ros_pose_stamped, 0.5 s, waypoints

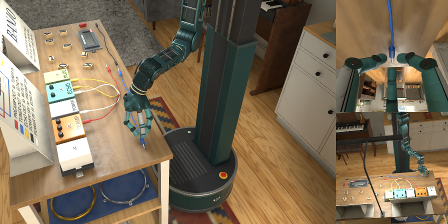R 406 210 863, 9 46 -88, -77 60 23, 23, tips 0 -20 152, 17 10 153, -17 10 153. Base. Camera 675 926 1668, -35 -65 -68, -89 46 1
pose: {position: {x: 0.4060, y: 0.2103, z: 0.8634}, orientation: {x: -0.404, y: 0.882, z: 0.196, w: 0.142}}
gripper: {position: 0.0225}
thumb: {thumb_x: 0.0000, thumb_y: -0.0196, thumb_z: 0.1522}
index: {index_x: 0.0168, index_y: 0.0097, index_z: 0.1525}
middle: {middle_x: -0.0171, middle_y: 0.0099, middle_z: 0.1526}
base: {forward: 0.0000, left: 0.0000, turn_left: 0.000}

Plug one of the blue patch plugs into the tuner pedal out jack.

pose: {position: {x: 0.4066, y: 0.2191, z: 0.8308}, orientation: {x: -0.410, y: 0.879, z: 0.197, w: 0.141}}
gripper: {position: 0.0230}
thumb: {thumb_x: 0.0000, thumb_y: -0.0196, thumb_z: 0.1530}
index: {index_x: 0.0171, index_y: 0.0097, index_z: 0.1527}
middle: {middle_x: -0.0170, middle_y: 0.0099, middle_z: 0.1531}
base: {forward: 0.0002, left: 0.0000, turn_left: 0.000}
